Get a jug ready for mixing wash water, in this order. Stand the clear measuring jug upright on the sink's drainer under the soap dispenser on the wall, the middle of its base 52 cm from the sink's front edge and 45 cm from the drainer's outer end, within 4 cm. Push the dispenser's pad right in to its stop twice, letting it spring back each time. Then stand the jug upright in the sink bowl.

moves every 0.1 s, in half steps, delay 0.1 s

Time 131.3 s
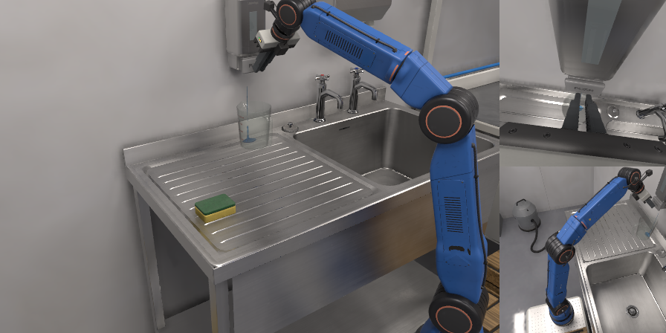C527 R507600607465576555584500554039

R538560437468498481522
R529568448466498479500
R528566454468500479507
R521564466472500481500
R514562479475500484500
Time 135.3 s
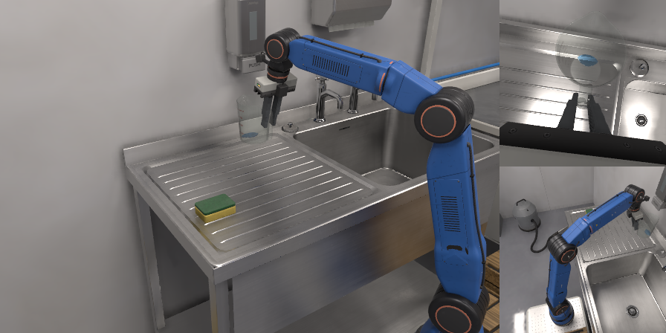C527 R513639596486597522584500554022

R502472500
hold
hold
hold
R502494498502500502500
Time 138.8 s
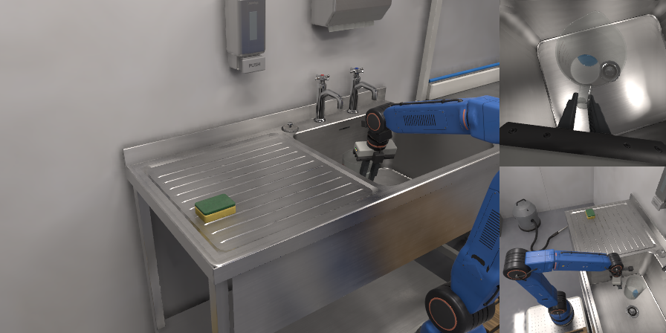C527 R600703596496597525599500514022

R502554498
R502542500
R502532500
R502524500
R502510500
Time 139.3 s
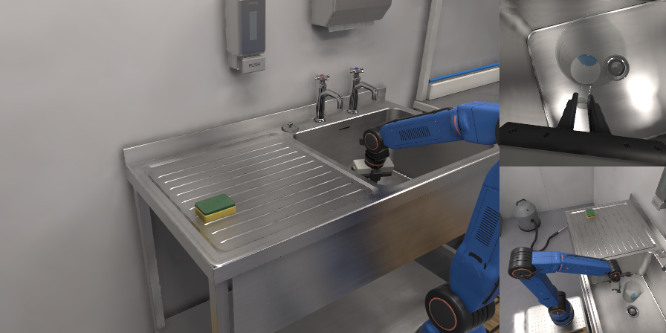C527 R600715596496597525599500514022

R502502498
hold
hold
R500500498498500500538
hold
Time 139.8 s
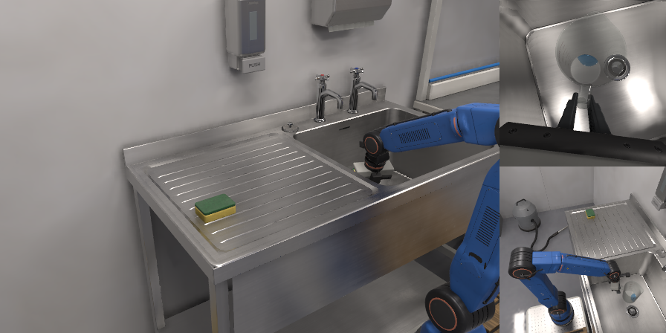C527 R600717596496596527599500514022

hold
hold
hold
hold
hold
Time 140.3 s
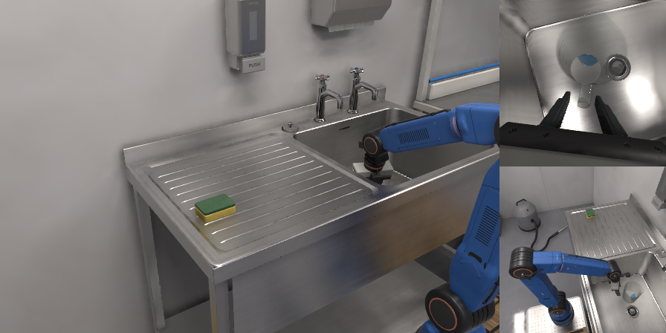C527 R600717596496596526599500514060

hold
R502482496
R505456488
R506426480500500500503
R506404476
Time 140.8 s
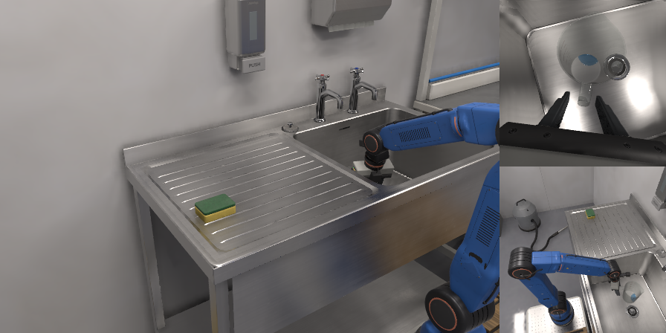C527 R600712594496596526599500514060

R504392478498500500514
R503386484496500500500
R505386490494500499517
R505386494494500499500
R502384496492500499517
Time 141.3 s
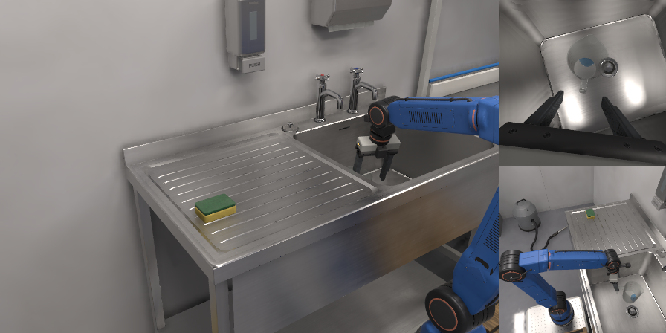C527 R601685590497597524599500514091

R502384498492500499500
R504392498494500499512
R504404498494500499500
R502418498494500499508
R502434500
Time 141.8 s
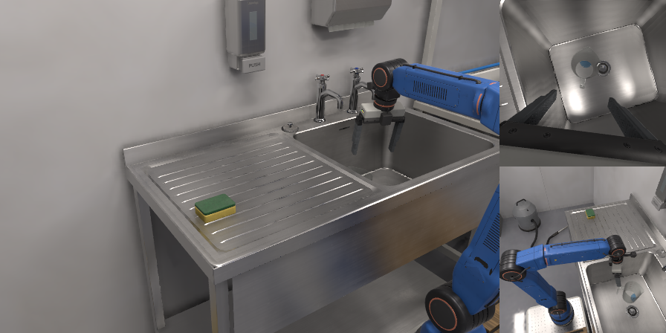C527 R601659590497598519599500514128

R502454500498500500500
R502476500
hold
hold
hold
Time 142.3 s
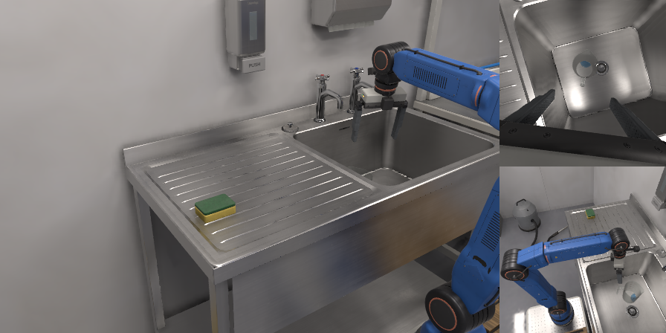C527 R601652590497598517599500514128

hold
hold
hold
hold
hold
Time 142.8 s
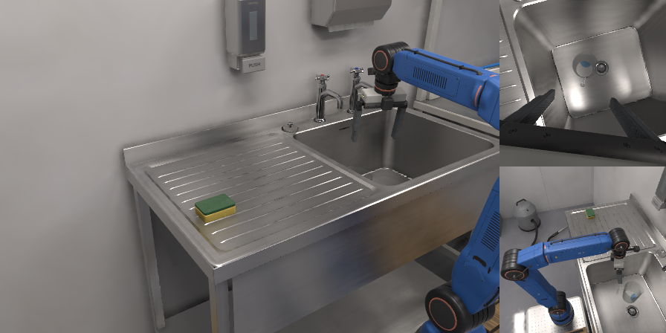C527 R601652590497598517599500514128

hold
hold
hold
hold
hold
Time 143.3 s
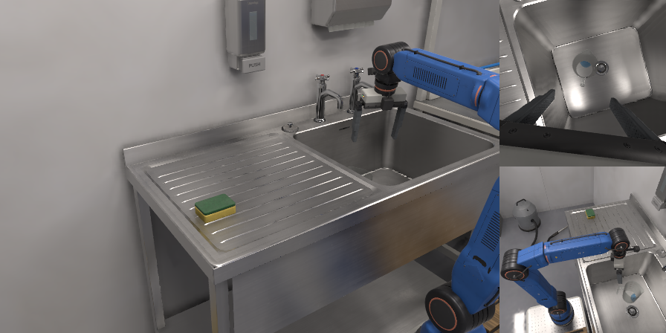C527 R601652590497598517599500514128

hold
hold
hold
hold
hold
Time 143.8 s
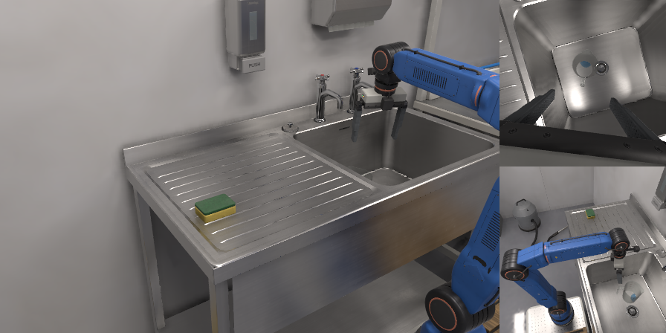C527 R601652590497598517599500514128

done
